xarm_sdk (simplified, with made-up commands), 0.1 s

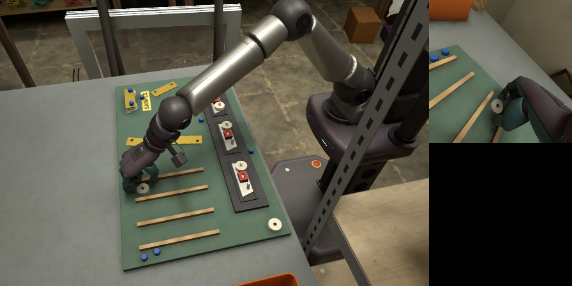R 727 168 30, 0 0 -100, 98 18 0, 22, tips 15 21 124, 15 73 126, 6 43 74, -10 40 66, -22 39 60. Base. Camera 655 669 737, -15 -65 -75, -97 23 1
arm.set_servo_cartesian([727.4, 167.7, 30.4, 179.8, -0.1, 100.2])
arm.set_gripper_position(195)
arm.move_thumb(14.8, 21.0, 124.1)
arm.move_index(15.5, 72.7, 125.6)
arm.move_middle(6.4, 43.4, 74.0)
arm.move_ring(-9.8, 40.3, 66.4)
arm.move_little(-21.7, 38.9, 59.9)
base.move(0.0, 0.0, 0.0)

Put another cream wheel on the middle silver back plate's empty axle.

arm.set_servo_cartesian([727.3, 167.8, 30.7, 179.8, -0.1, 100.4])
arm.set_gripper_position(156)
arm.move_thumb(14.8, 26.0, 124.1)
arm.move_index(14.5, 66.7, 125.6)
arm.move_middle(6.4, 43.4, 73.6)
arm.move_ring(-9.8, 40.3, 66.5)
arm.move_little(-21.2, 39.0, 59.6)
